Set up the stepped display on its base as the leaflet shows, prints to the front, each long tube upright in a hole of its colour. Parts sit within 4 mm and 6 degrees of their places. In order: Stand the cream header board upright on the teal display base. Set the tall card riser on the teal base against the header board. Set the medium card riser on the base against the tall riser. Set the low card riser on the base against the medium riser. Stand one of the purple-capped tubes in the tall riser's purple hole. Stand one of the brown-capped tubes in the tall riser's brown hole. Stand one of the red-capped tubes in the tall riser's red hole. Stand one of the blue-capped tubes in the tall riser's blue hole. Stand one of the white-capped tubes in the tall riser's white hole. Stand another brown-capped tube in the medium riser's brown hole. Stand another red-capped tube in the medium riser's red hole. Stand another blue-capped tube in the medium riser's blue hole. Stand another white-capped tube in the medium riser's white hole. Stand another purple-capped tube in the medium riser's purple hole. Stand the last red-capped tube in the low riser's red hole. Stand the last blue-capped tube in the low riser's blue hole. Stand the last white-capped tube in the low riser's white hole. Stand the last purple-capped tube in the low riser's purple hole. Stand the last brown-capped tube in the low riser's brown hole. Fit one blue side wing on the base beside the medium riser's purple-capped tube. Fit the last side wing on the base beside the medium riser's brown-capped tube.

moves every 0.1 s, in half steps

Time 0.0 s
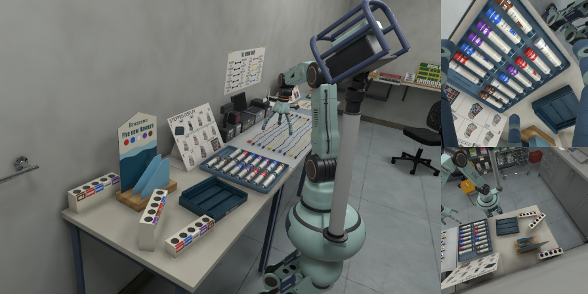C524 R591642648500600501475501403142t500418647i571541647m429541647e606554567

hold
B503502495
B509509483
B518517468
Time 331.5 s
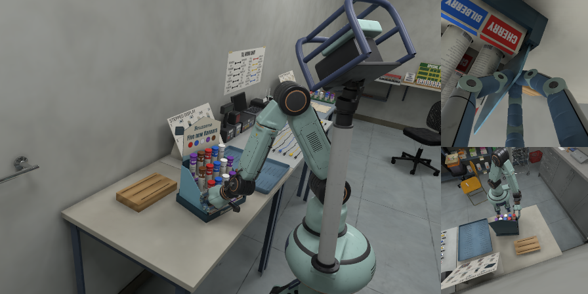C524 R503690529451571550430501429000t500491646i505504646m495504646e565564507

R498512501497500495500
R498510501
R498506501
R500502500
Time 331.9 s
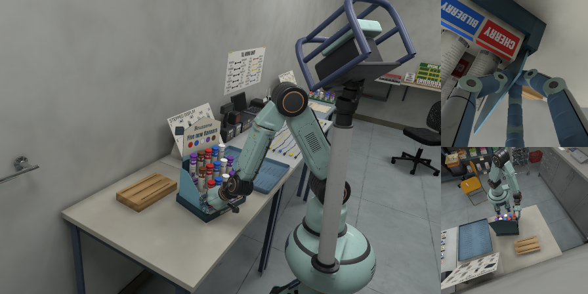C524 R503692529452573549430502429000t500491646i505504646m495504646e563566507

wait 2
Rt500516491i482489486m519488486
Rt500506497i493496496m507496496
Rt500499500i501500500m499500500
Rt500497500i503501500m497501500
Rt500495500i504502500m496502500
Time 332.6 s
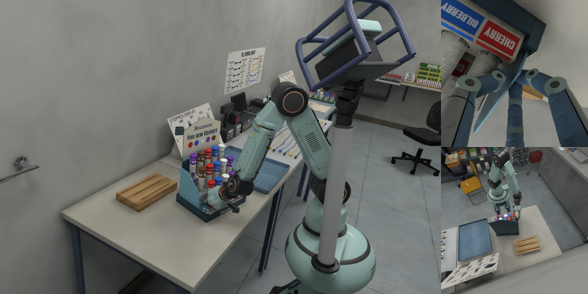C524 R503692529452573549430502429003t500488647i507505646m493505647e564566507

Rt500497499
hold
Ri503501500m497501500
Rm497501500
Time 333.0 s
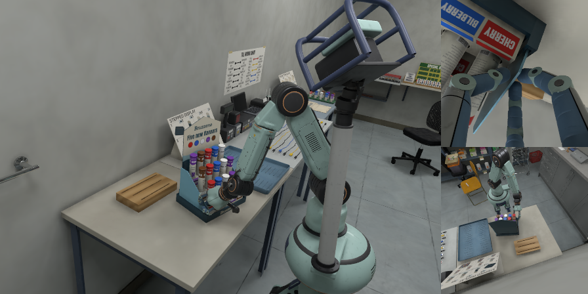C524 R503692529452573549430502429010t500485646i510507646m490507646e564566507

Rt500500501
hold
Rm499500500
Ri501500500
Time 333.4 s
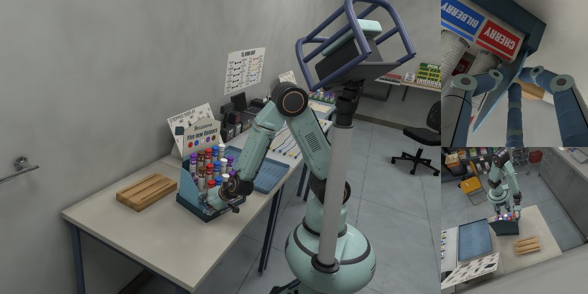C524 R503692529452573549430502429013t500485647i512507646m488507646e564566507

hold
R503496497498500500500
R508488494
R513478487
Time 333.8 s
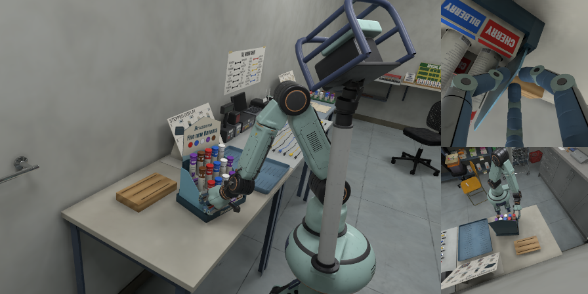C524 R504690528452573549430501429013t500485647i513507646m487507646e565564507

R519470480499500498500
R522468478
R522468478499500498500
R514476485
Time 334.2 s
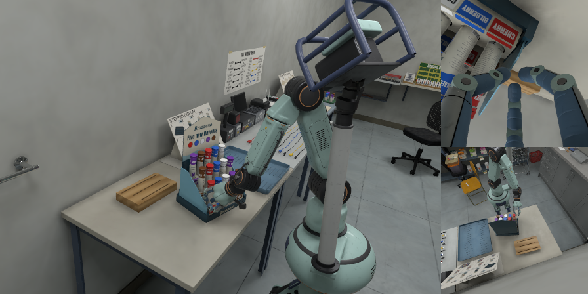C524 R509683523453574548430501429013t500485647i513507646m487507646e574559506

R508486492499502498500
R505494495
hold
R500500500
hold
R500498500t500494499i505503500m495503500
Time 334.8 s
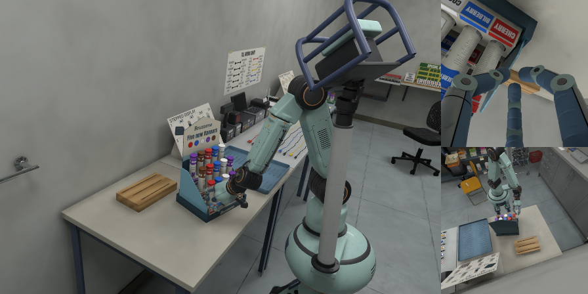C524 R510682522454575548429502429013t500485647i513507646m487507646e577558506

R502494499t500482499i515509500m484509500
R507486496t500478500i519511500m480511500
R512474493
R519462490
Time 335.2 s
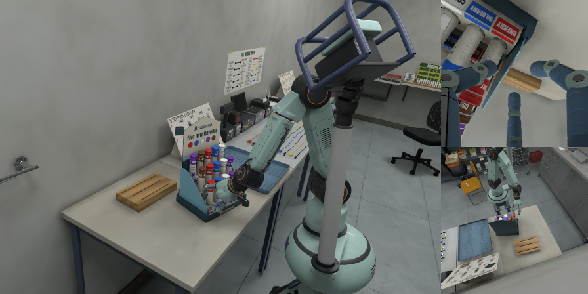C524 R511678522454575548429502429052t500465647i529517646m471517647e581556506

R522454487
R522450487t500499500m499501500
R524450487500500500500
R524450487
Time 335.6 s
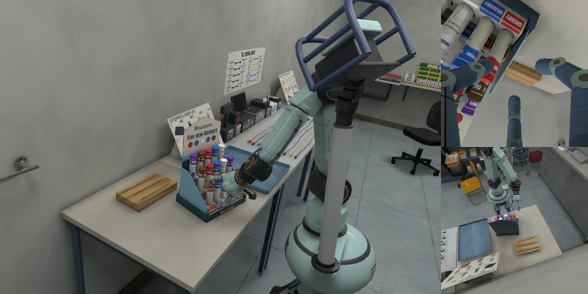C524 R516667519454575548429501429059t500462647i532518646m467519646e595552509

R519458488
R515468489
R510478494
R507486498
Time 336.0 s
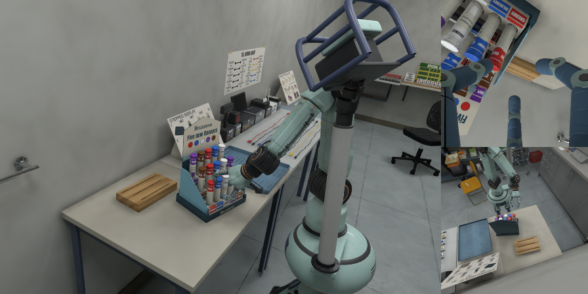C524 R520660517454575548429501429059t500462647i532519646m467519646e604550511

R502494499
hold
hold
R500500500
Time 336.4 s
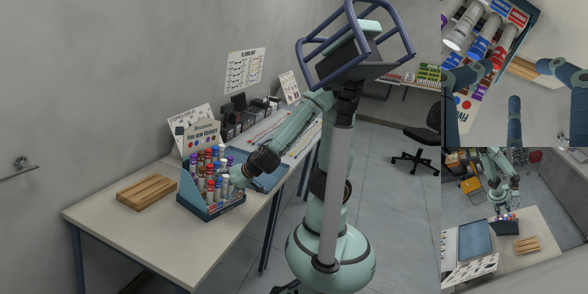C524 R520659516454575548429501429059t500462647i532519646m467519646e605550511

hold
hold
hold
hold
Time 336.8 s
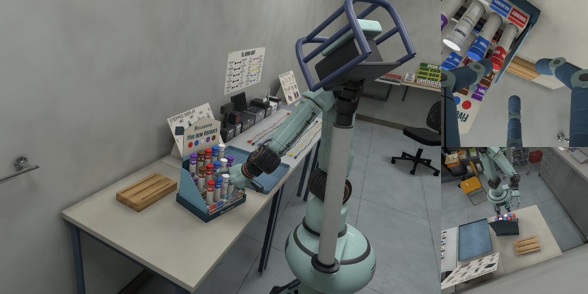C524 R521659516454575548429501429059t500462647i532519646m467519646e605550511

hold
hold
hold
hold
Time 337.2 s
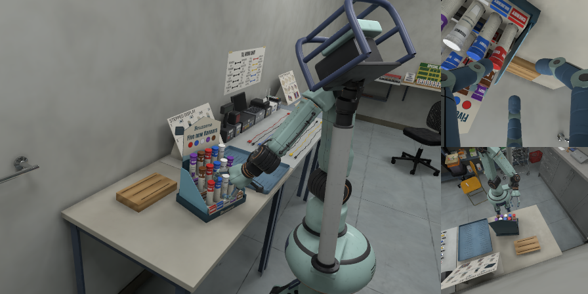C524 R521659516454575548429501429059t500462647i532519646m467519646e605550511

done
